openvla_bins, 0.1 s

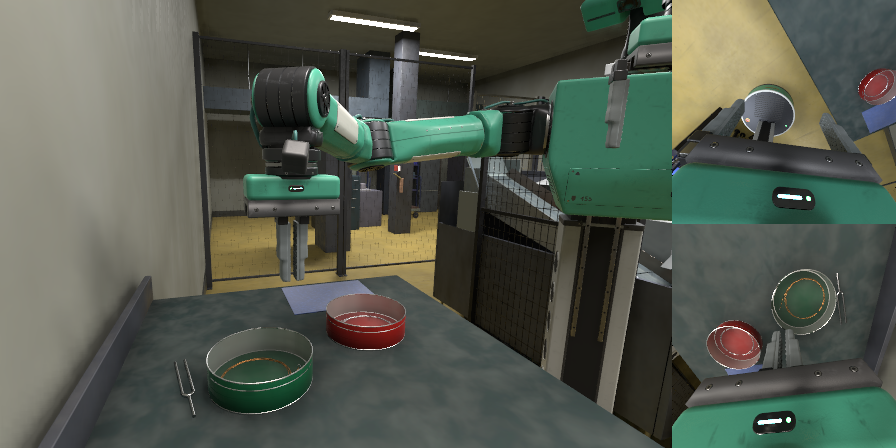R -56 59 448, -2 98 18, -94 4 -34, 6. L 379 -96 382, -1 98 18, -90 -9 44, 110. Camera 275, 1 -98 -18

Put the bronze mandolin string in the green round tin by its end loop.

128 127 128 128 128 128 19 128 128 128 128 128 128 255
